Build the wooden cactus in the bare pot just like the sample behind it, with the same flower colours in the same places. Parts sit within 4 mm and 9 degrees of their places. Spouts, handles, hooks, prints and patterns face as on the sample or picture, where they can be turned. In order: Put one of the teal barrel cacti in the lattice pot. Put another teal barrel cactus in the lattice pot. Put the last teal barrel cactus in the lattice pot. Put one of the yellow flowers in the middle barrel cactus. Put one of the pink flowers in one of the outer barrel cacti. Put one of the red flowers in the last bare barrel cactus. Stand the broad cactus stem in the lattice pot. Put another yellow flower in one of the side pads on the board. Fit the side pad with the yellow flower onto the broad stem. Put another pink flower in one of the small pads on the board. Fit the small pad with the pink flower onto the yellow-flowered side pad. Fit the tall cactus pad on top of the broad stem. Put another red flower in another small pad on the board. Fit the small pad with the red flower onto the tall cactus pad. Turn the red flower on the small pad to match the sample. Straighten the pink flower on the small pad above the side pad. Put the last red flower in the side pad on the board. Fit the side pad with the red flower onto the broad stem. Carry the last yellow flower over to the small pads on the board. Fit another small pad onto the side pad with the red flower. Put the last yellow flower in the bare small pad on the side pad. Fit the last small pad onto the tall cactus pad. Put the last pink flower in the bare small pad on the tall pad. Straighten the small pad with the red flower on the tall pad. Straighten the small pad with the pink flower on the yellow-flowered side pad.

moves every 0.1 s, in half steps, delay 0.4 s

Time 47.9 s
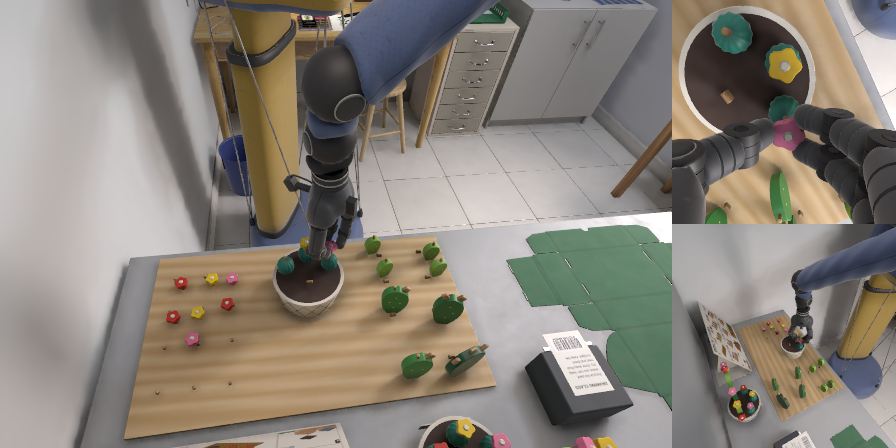C549 R501648366503600504544495589013t500482676i515517678m485518678e579495392

R499502503
hold
hold
R497506502
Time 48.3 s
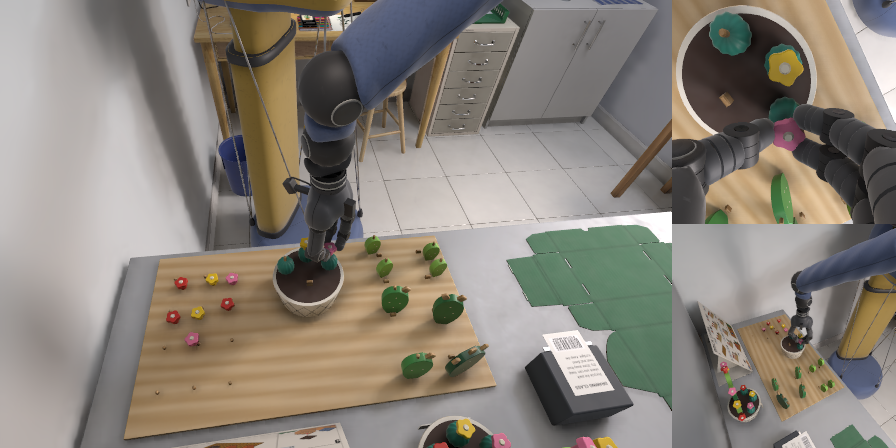C549 R501650366504600503545495589013t500482676i515517678m485518678e579497391

R497512502501498497500
R498514501
R498512501
hold
hold
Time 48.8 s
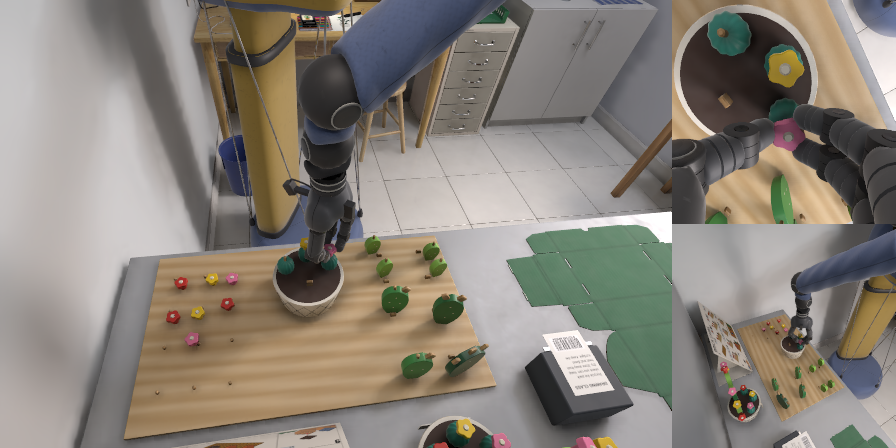C549 R500651366504600503545495589013t500482676i515517678m485518678e578497391

Rt500514494i500488495m500487495
R498502501t500505499i500496499m500495499
Rt500499500i500501500m500501500
R497500502t500498500i500502500m500502500
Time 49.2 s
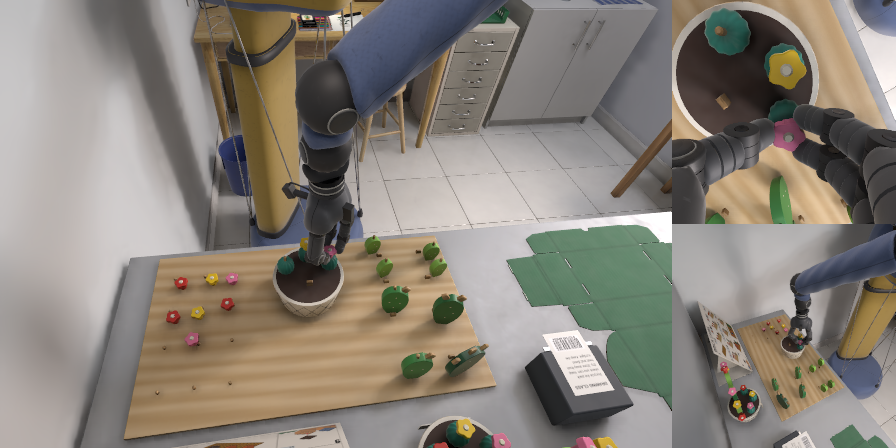C549 R500652366505600504544494589012t500483676i515517678m485518678e577499390

R497496502t500497500i500503500m500503500
R497490502t500497500i500503500m500503500e494490495
R497470499499494498500e496482498
R492452498497486499500e499474503
R470450492498474501500e490484492
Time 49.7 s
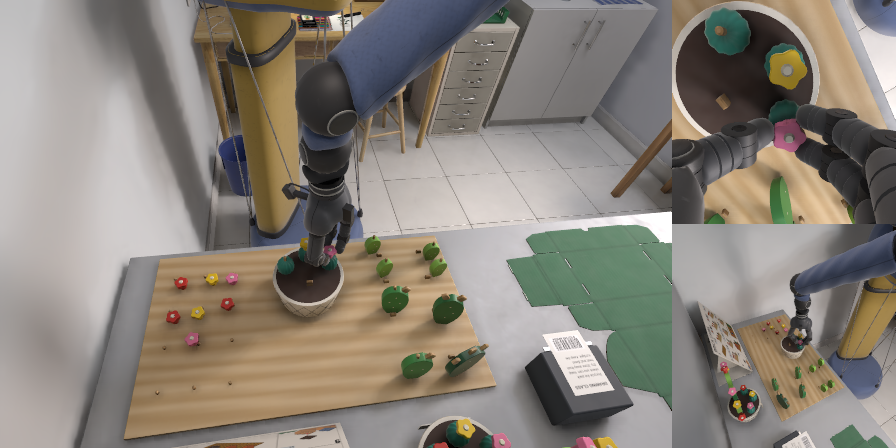C549 R500652365505600504544494589017t500480676i515519678m485521678e577499390

R450460484498466501500t500499500i500501500
R435476480497462499500t500498500
R429488479497462499500
R429500479497462499500
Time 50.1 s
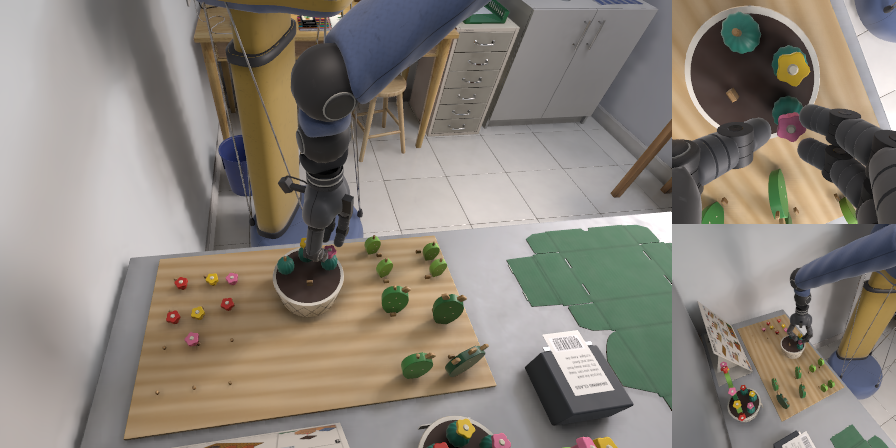C549 R499646365505600503538495593022t500478676i515522678m485523678e577495390

R430508480497460499500
R431516482498460501500
R433520481497462502500
R436526481496462501500
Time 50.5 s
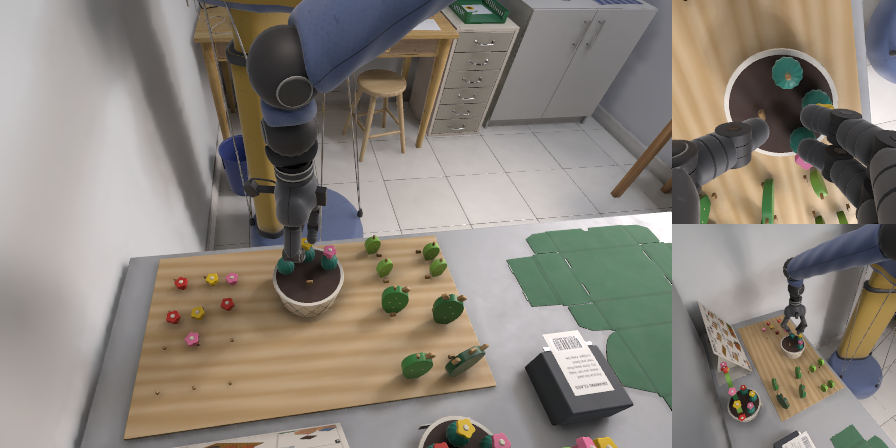C549 R486642360504600503511497599024t500476676i515522678m485523678e571496384

R435530484497462499500
R439536482498462501500
R443540484498462501500
R446546486498462501500
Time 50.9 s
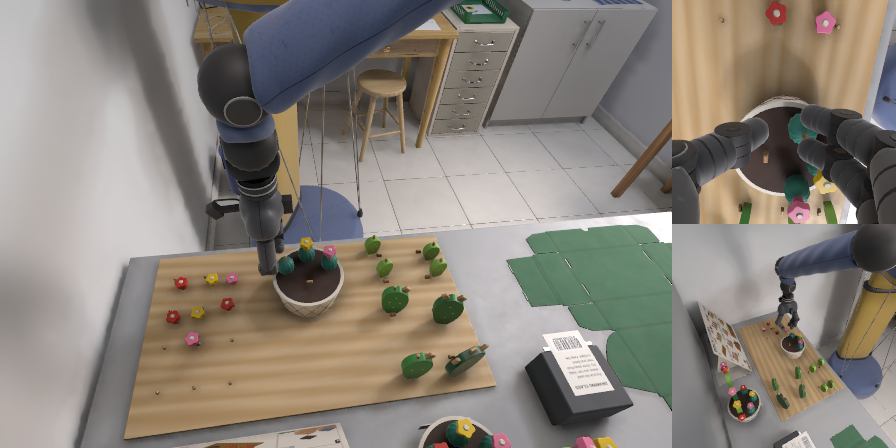C549 R472646355503600502482499598025t500476676i515523678m485523678e562504376

R450548488497462502500
R454552490497462502500
R460554491498464501500
R471552493498472501500
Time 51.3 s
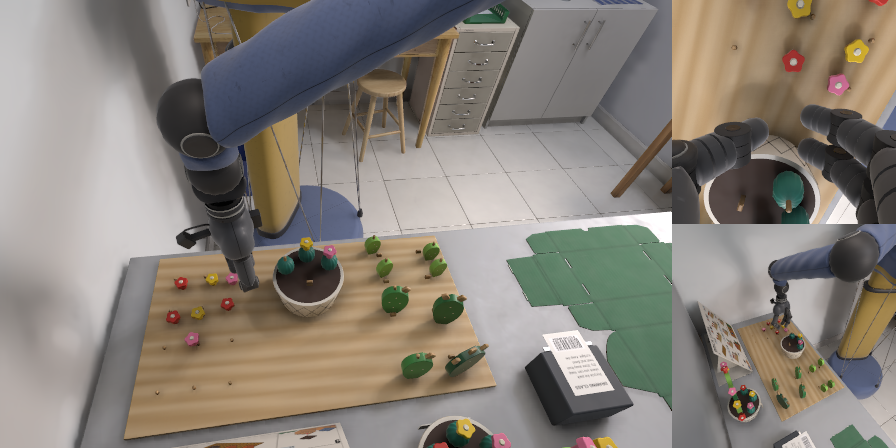C549 R459655351502600502455499589025t500476676i515523678m485523678e552515369

R483546497497482499500
R494524502
R498504504500498500500
hold
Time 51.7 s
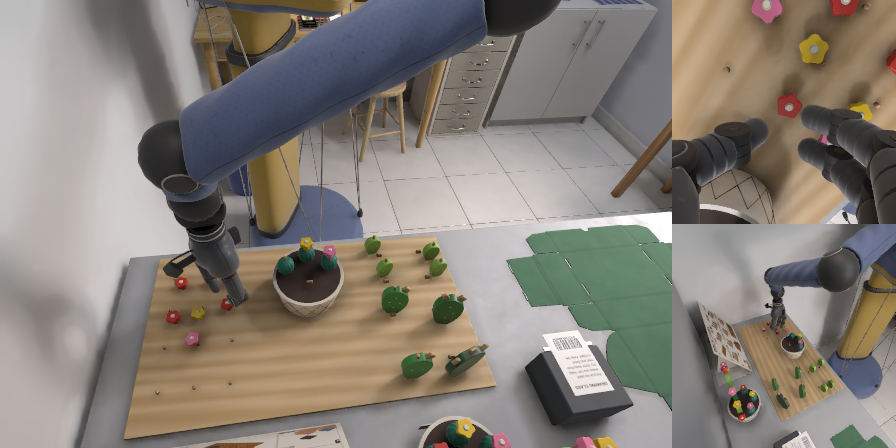C549 R451665348501600501435500576025t500476676i515523678m485523678e544528366

hold
R499510503500498500500
R501524502
R498524501
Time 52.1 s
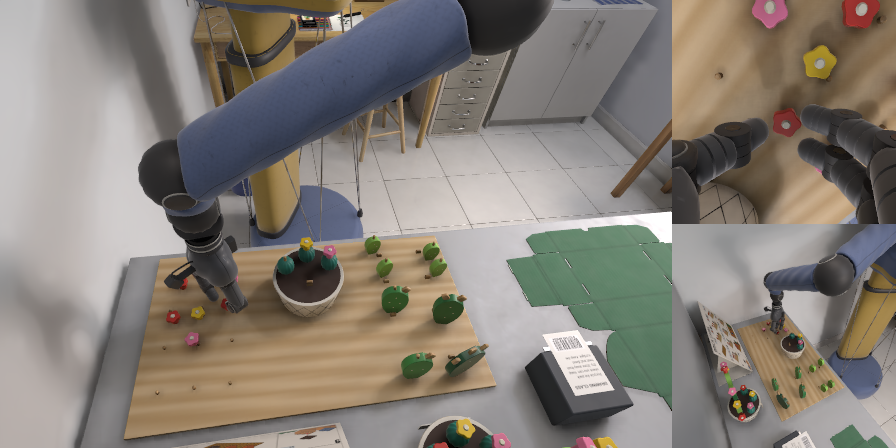C549 R449672348501600500429500570025t500476676i515523678m485523678e541533365

R498518501
R499508503
R499500503
hold
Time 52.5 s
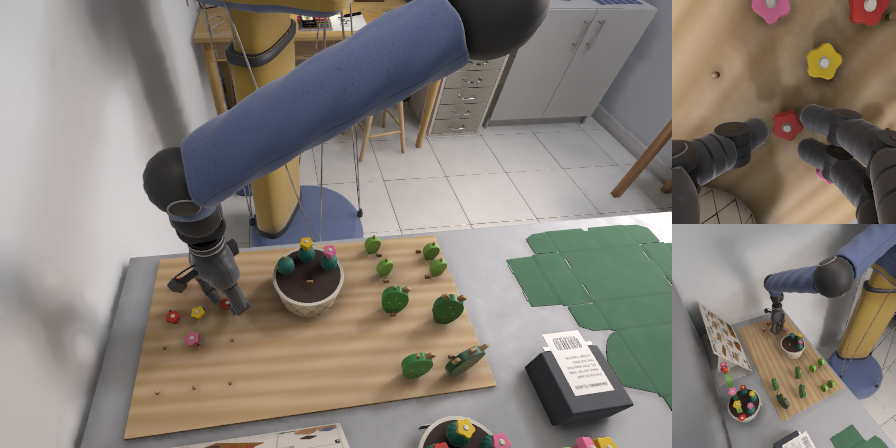C549 R449675348501600501428500569025t500476676i515523678m485523678e541535365

hold
Rt500504500i500495500m500494500
hold
Rt500504500i500495500
Rt500504500i500495500m500494500
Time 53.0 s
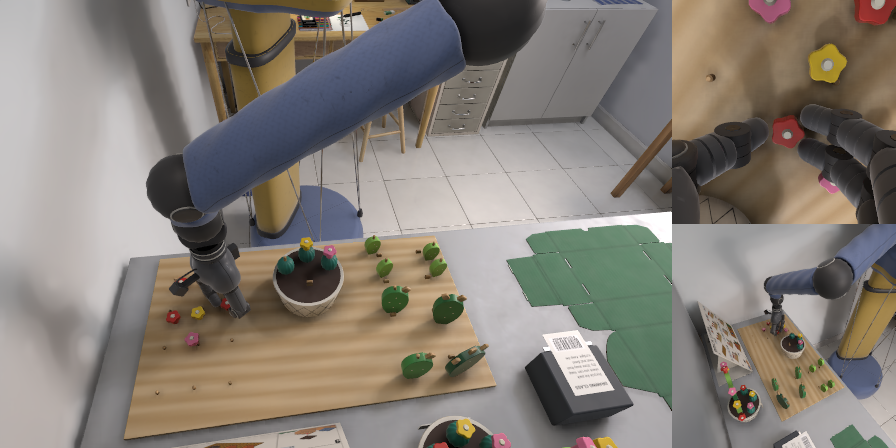C549 R449677348501600501428500569025t500476676i515523678m485523678e541536366

Rt500501500i500499500m500499500
Rt500508497i500494497m500493497
Rt500516493i500488495m500488494
Rt500521490i500484493m500484493
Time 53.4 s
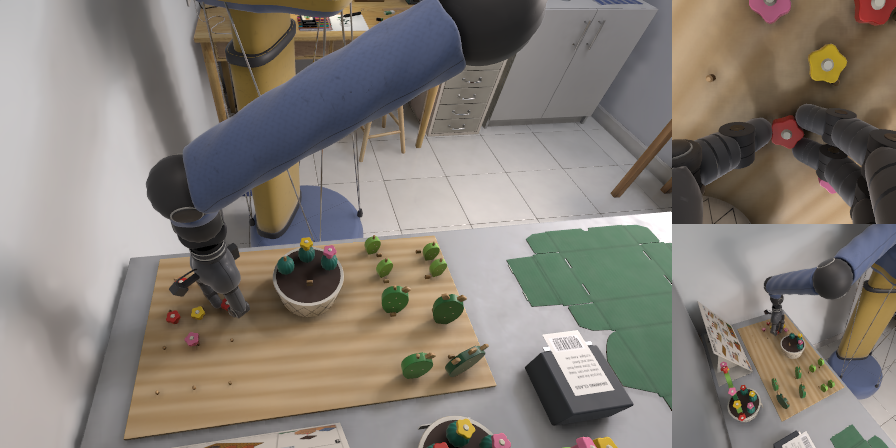C549 R449677348501600501428500569017t500479677i515519678m485518679e541536366

Rt500520491
Ri500485494
Rm500484494
hold
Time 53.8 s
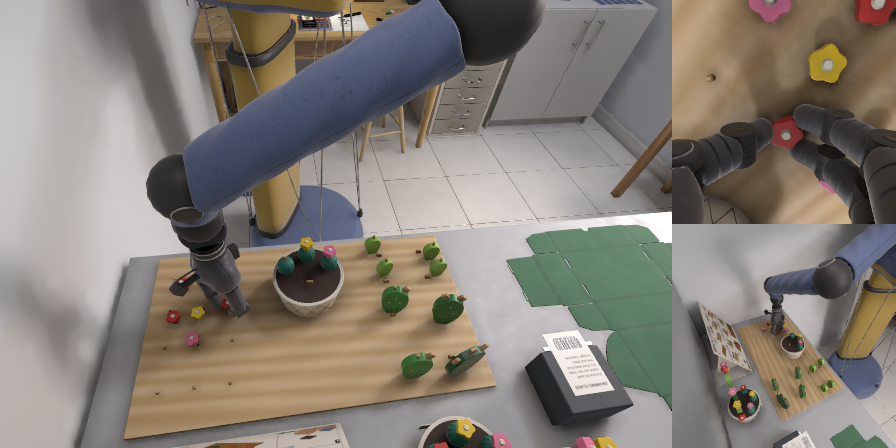C549 R449677348501600501428500569013t500481676i515517677m485516678e541536366

hold
R501474502
R506448505
R527430515501500502500
R550426526
R566426532503502501500
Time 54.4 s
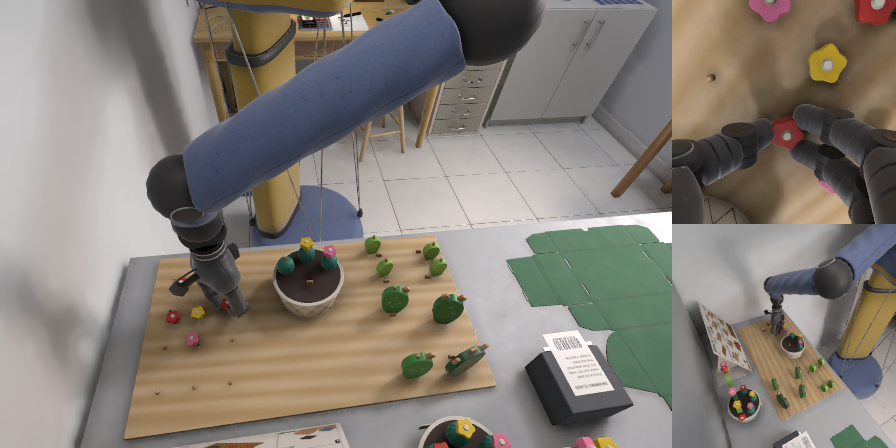C549 R449677348501600501428500569013t500481675i515516677m485516678e541536366

R568430535504502502500
R569432537
R569434537
R568436535503500501500
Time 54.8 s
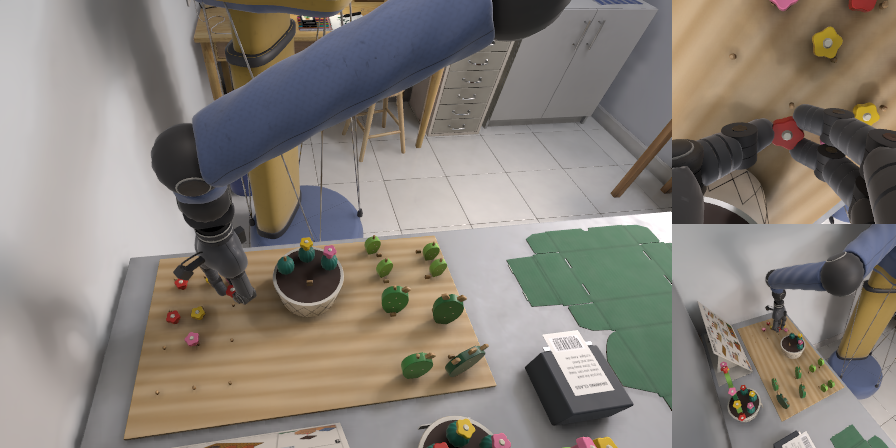C549 R455665350500600501428499569013t500481675i515516677m485516678e549528369

R564448533504502502500e561452550
R543482524
R521516512
R502522503
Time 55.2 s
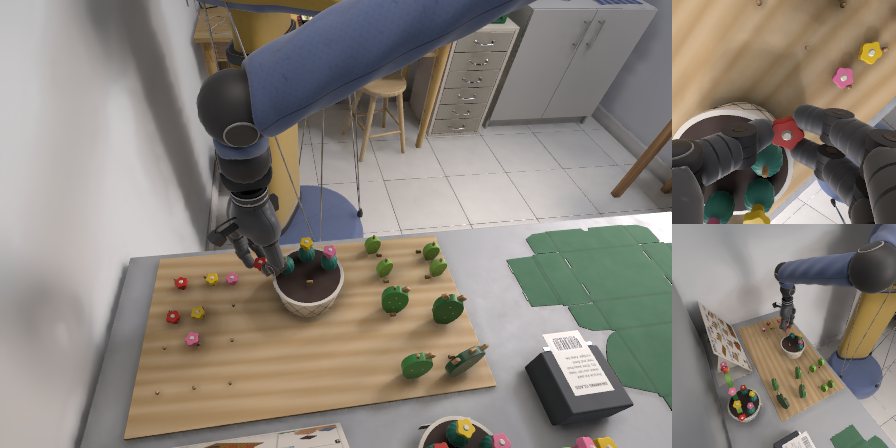C549 R469651358499600502429498570013t500481675i515516677m485516678e565517379

R498508501
hold
hold
hold
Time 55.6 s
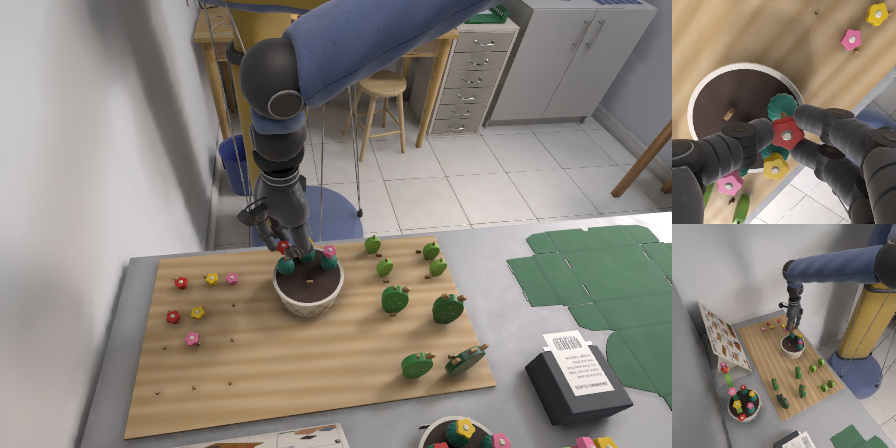C549 R479646362498600504429496571013t500481675i515516677m485516678e574512386

hold
R498502504
R497504502
R497506502
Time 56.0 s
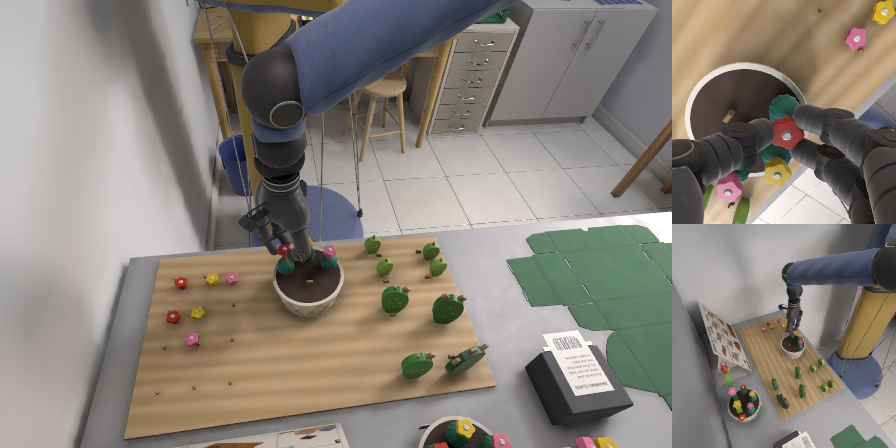C549 R479648362498600504429496570013t500481675i515516677m485516678e574512386

R498504504
R498504504
R499504503
hold
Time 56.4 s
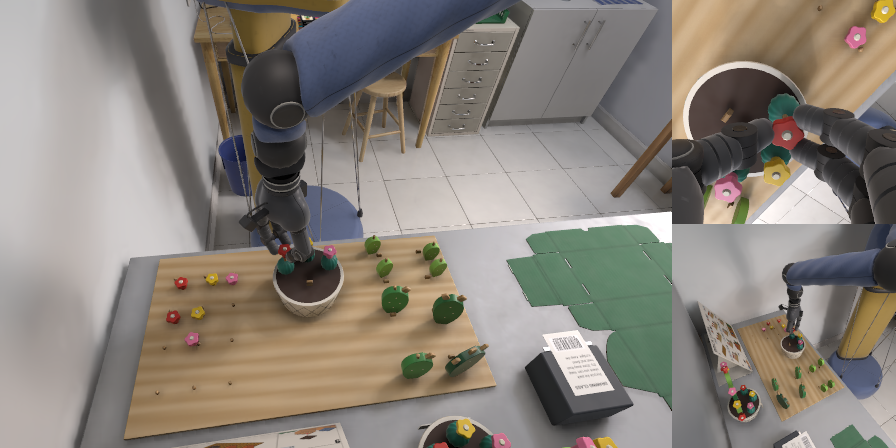C549 R479648362498600504429496570013t500481675i515516677m485516678e574513386

R499500503
hold
hold
R497506502
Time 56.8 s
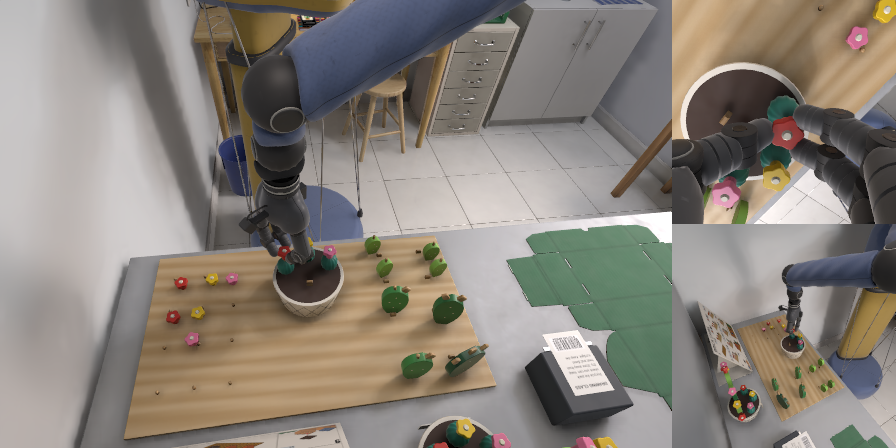C549 R479650362498600504429496570013t500481675i515516677m485516678e573514386

R497512502501500497500
R498514501
R498512501
R498508504
hold
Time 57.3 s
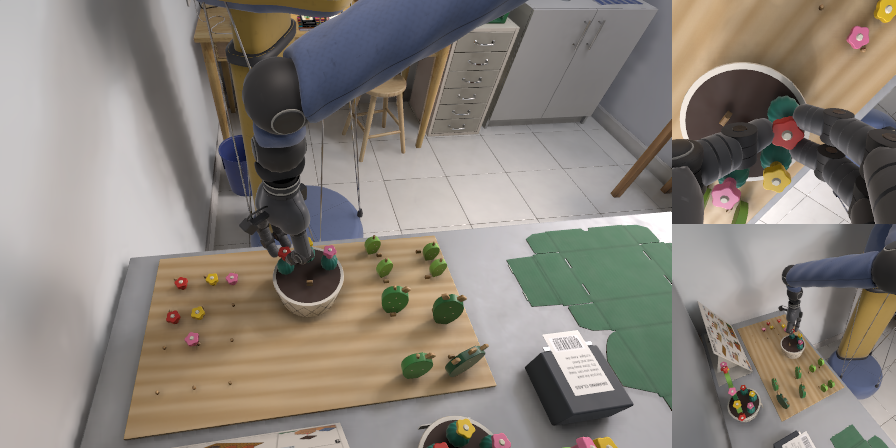C549 R479651362498600504429496570013t500481675i515516677m485516678e573515386

hold
R499504503t500514494i500489496m500488495
R499502503t500505499i500496499m500496499
R498500504t500499500i500501500m500501500
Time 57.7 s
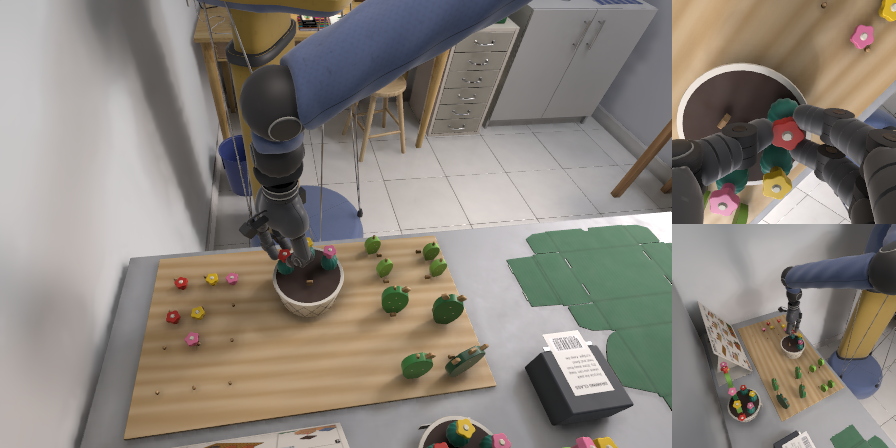C549 R479652362499600504429496570012t500482675i515516677m485516678e572516385

Rt500498500i500502500m500502500
R498498504t500497500i500503500m500503500
R498490501t500497500i500503500m500503500
R499468503
R504450502500502500500t500499500i500502500m500503500
R532448487500506500500i500502500m500503500
